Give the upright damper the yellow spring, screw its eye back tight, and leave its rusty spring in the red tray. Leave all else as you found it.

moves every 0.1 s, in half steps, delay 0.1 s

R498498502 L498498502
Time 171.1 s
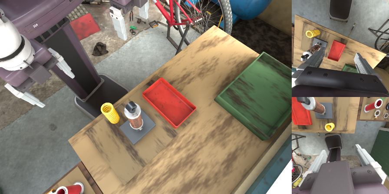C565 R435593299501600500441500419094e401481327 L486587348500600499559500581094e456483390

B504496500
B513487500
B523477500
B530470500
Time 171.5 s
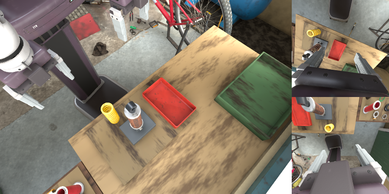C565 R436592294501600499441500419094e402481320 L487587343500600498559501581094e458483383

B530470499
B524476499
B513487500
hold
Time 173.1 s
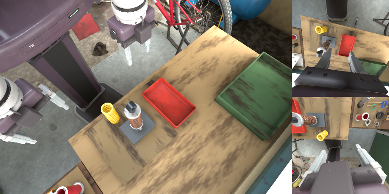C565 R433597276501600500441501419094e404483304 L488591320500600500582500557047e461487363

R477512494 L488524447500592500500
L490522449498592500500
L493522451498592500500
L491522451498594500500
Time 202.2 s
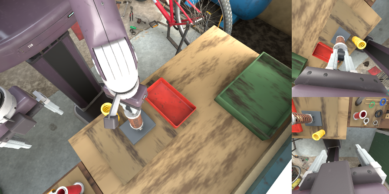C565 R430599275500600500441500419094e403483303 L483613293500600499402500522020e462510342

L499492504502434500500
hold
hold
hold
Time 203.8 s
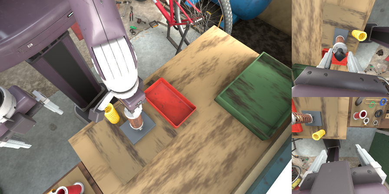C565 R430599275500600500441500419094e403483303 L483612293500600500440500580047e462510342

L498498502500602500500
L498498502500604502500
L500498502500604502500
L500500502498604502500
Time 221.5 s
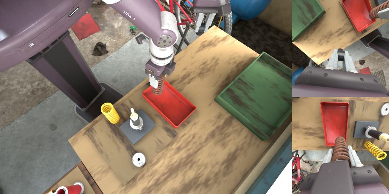C565 R507634328499600500442499419047e456533328 L544607365500600500400500507020e494504382

R507544517
R503520507
hold
hold
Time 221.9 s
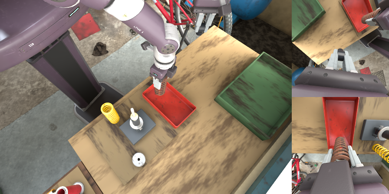C565 R509643332499600500442499419047e457539329 L544607365500600500400500507020e494504382

R496498499
R496502499
R498518498
R498536500
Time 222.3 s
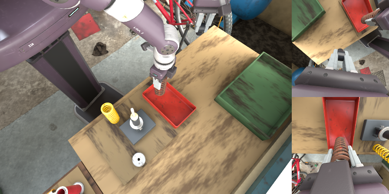C565 R510645332499600500442500419047e457541329 L544607365500600500400500507020e494504382

R496546499
R498544498
R498532500
R496518501
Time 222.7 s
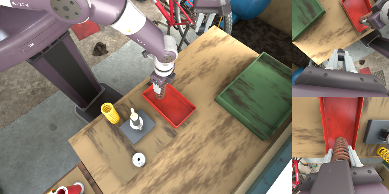C565 R510654332499600500441500419047e458550329 L544607365500600500400500507020e494504382

R496506499
hold
hold
hold
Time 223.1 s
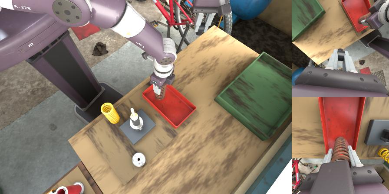C565 R510655332500600500442500419047e458551329 L544607365500600500400500507020e494504382

R496504499500500500531
hold
hold
hold
R496484501
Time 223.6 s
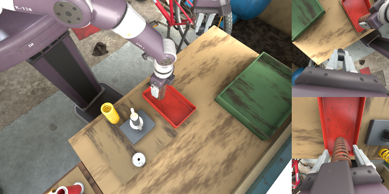C565 R510656331500600500442500419078e458551329 L544607365500600500400500507020e494504382

R496458501
R496436501
R496426499
R482432491
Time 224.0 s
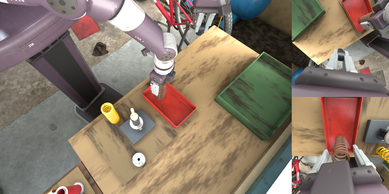C565 R509646332500600500442500419078e457540329 L544607365500600500400500507020e494504382

R457446478
R432462464
R414472455
R403478449
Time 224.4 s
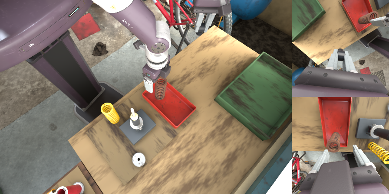C565 R499636326501600500442501419078e452524325 L544607365500600500400500507020e494504382

R398486448
R398494448
R400498448
R400502448
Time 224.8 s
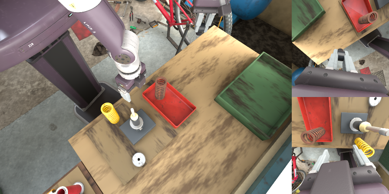C565 R479634315501600500442501419078e444514318 L544607365500600500400500507020e494505382

R400506448
R414508455
R435510468
R460508481
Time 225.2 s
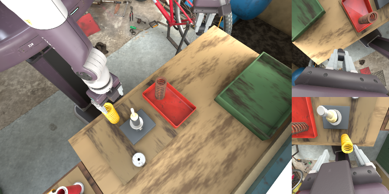C565 R462635306501600500442501419078e439512311 L544607365500600500400500507020e494505382

R480502492
hold
hold
hold
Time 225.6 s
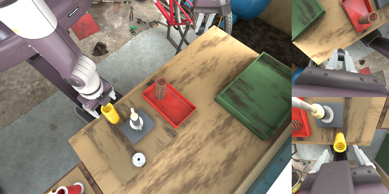C565 R456636303500600500441500419078e438512309 L544607365500600500400500507020e494505382

hold
R500520498
R502542498
R500558498
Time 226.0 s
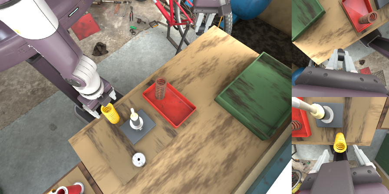C565 R457639303500600500441500419078e440516308 L544607365500600500400500507020e494504382

R500564500
R498558500
R496544501
R496530501
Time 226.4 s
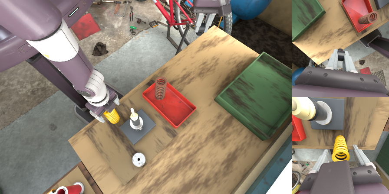C565 R457652303499600500441500419078e444527307 L544607365500600500400500507020e494504382

R498518500
R498508498
hold
hold
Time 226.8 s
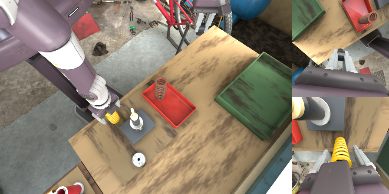C565 R457656303500600500441500419078e445530307 L544607365500600500400500507020e494504382

R496498501500500500460
R496498501500500500460
R498498500500500500460
R498500500500500500490
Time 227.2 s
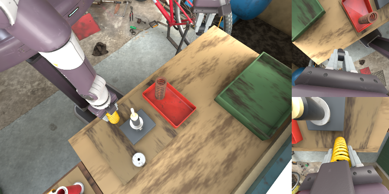C565 R457656303500600500441500419048e445530307 L544607365500600500400500507020e494504382

R498500500500500500490
R498498500500500500490
hold
hold
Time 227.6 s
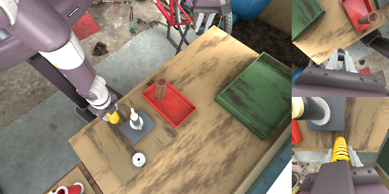C565 R457656303500600500441500419047e445530307 L544607365500600500400500507020e494505382

hold
hold
R498474498e507474497 Le502504500
R498444498
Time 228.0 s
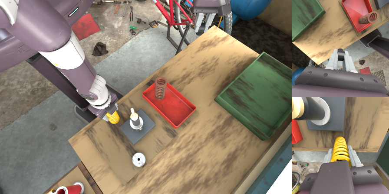C565 R457654303500600500442500419047e445528307 L544607365500600500400500507020e494505382

R498418500
R500398500
R502390500
R504390497
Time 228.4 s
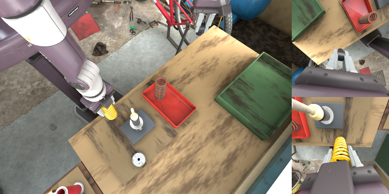C565 R457634303500600500441500419048e439509309 L544607365500600500400500507020e494505382

R509392496
R513392493
R519392492
R526396489
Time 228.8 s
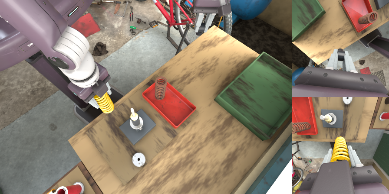C565 R460611302500600500442500419047e427493312 L544607365500600500400500507020e494505382

R542404484
R557416479
R574446472
R581478468
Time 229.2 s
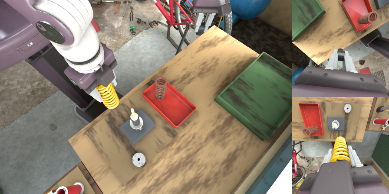C565 R472594297499600500442500419047e425488312 L544607365500600500400500507020e494505382

R570500474
R548506483
R521504492
R504498497
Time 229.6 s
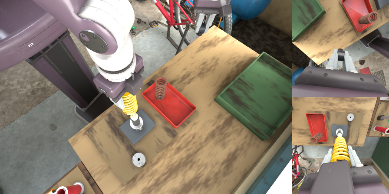C565 R484595293499600500441500419047e432494310 L544607365500600500400500507020e494505382

hold
hold
R498520498
R498542498
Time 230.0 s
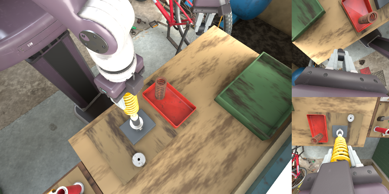C565 R484597293500600500442500419047e433495309 L544607365500600500400500507020e494505382

R498556498
R496560501
R496562501
R494564501
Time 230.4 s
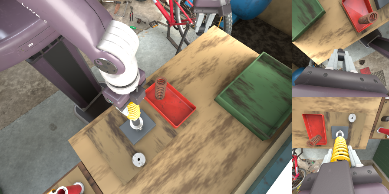C565 R484610293499600500441500419047e438502308 L544607365500600500400500507020e494505382

R496564501
R496564501
R496564501
R496562501
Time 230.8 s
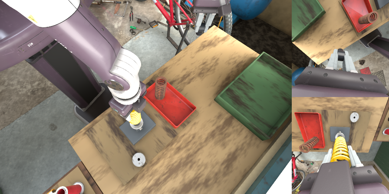C565 R484625293499600500441500419047e444512306 L544607365500600500400500507020e494505382

R496556501
R496546499
R496532499
R496518501
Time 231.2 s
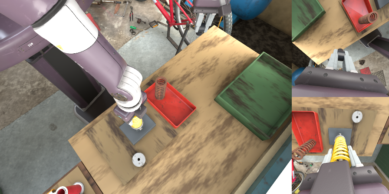C565 R484636293499600500441500419047e447520305 L544607365500600500400500507020e494505382

R496506501
R496506501
hold
hold
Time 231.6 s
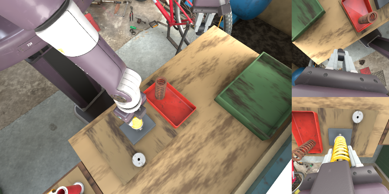C565 R484636293500600500441500419047e447521305 L544607365500600500400500507020e494505382

R498508500500500500531
hold
hold
R498498500
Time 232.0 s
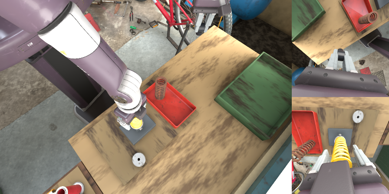C565 R484638293500600500441500419078e448522304 L544607365500600500400500507020e494505382

R496492501
R494472501
R496450501
R496432501
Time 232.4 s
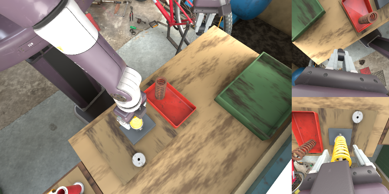C565 R484634293500600500442500419078e447519305 L544607365500600500400500507020e494505382

R498422500
R502430498
R507446493
R524474477
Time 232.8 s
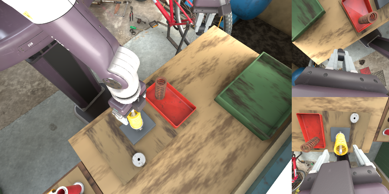C565 R485618292500600500442500419078e441507306 L544607365500600500400500507020e494505382

R541500460
R544526441
R537544426
R520558423
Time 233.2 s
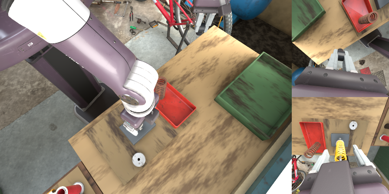C565 R494622280499600500442500419078e446518299 L544607365500600500400500507020e494505382

R500566425
R481574434
R473580442
R468584451
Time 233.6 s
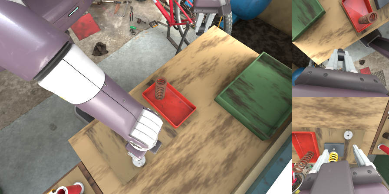C565 R492638266499600501442500419078e447533290 L544607365500600500400500507020e494504382

R466590462
R473592475
R479590484
R486572490
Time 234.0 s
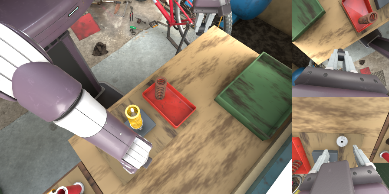C565 R487658259499600501442500419078e446549285 L544607365500600500400500507020e494504382

R491550496
R496524501
R496506501
hold
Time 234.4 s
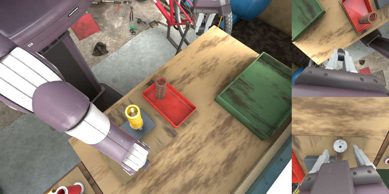C565 R486665259500600500442500419078e446556284 L544607365500600500400500507020e494504382

R498498500
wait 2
R496516503
R496534503
R498538500
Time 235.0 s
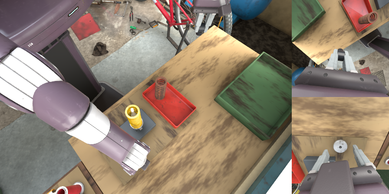C565 R486667259500600500441500419078e446560284 L544607365500600500400500507020e494505382

R498532500
R498524500
R498516500
R496508501
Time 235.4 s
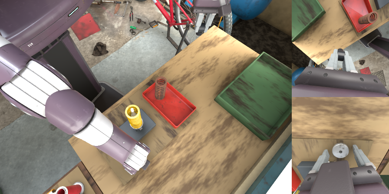C565 R486674259500600500441500419078e445567285 L544607365500600500400500507020e494504382

hold
hold
R498498500500500500460
R498498500500500500460
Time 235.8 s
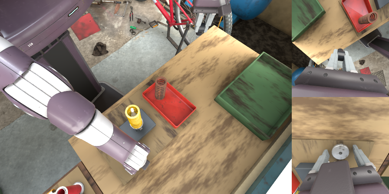C565 R486675259500600500442500419073e445567285 L544607365500600500400500507020e494505382

R498498500500500500460
R496496501500500500490
R496496501500500500490
R498498500500500500490
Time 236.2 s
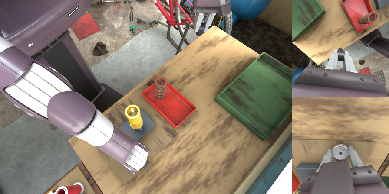C565 R486675259500600500441500419052e445567285 L544607365500600500400500507020e494505382

hold
hold
hold
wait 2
R498470502
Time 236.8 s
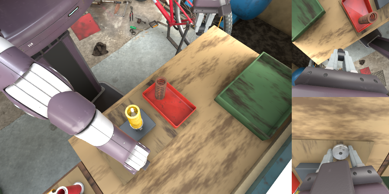C565 R486675259500600500442500419052e445567285 L544607365500600500400500507020e494504382

R498440502
R496412503
R495394505
R497384507
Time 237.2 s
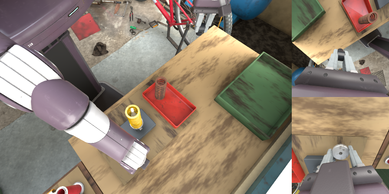C565 R486658259500600499441500419052e446548285 L544607365500600500400500507020e494505382

R498384511
R497386515
R496388519
R495390529
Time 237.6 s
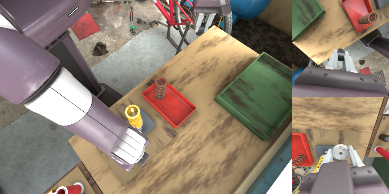C565 R486634262500600499442500419052e443526288 L544607365500600500400500507020e494505382

R495392540
R495404558
R492424577
R491454593
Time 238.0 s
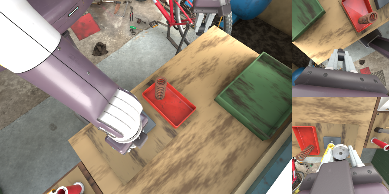C565 R485614275500600499442500419052e439509297 L544607365500600500400500507020e494505382

R490482598
R491502581
R493508558
R495506529
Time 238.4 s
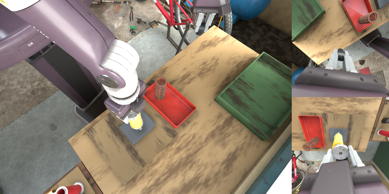C565 R484613291500600499442499419052e439505305 L544607365500600500400500507020e494505382

hold
hold
hold
R498508500
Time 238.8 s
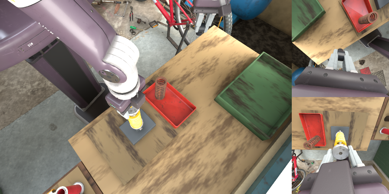C565 R484614293500600500441500419052e439505307 L544607365500600500400500507020e494505382

R498518502
R498522500
R498520498
R498520498500500498500
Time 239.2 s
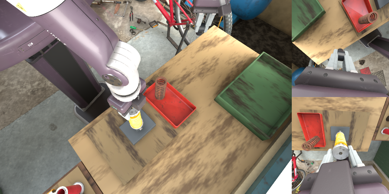C565 R484618293499600500442500419052e441508307 L544607365500600500400500507020e494505382

R498520500
R498518500
R496514501
R496508501
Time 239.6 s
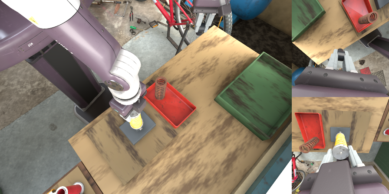C565 R484623293500600500442500419052e442511306 L544607365500600500400500507020e494505382

hold
hold
R498502498500500500527 L482490479
R498498498 L464482458500502500500
R496480499 L445478437500504500500
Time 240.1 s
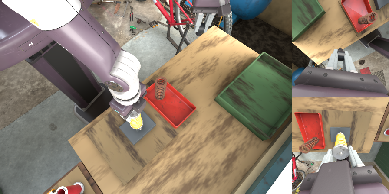C565 R484623293500600500442500419052e443511306 L542606362500600500400500507020e492503380

R492458500 L434480423500504500500
R475454497 L427482418500504500500
R451464491 L425484419500506502500
R424472484 L425488417500506502500
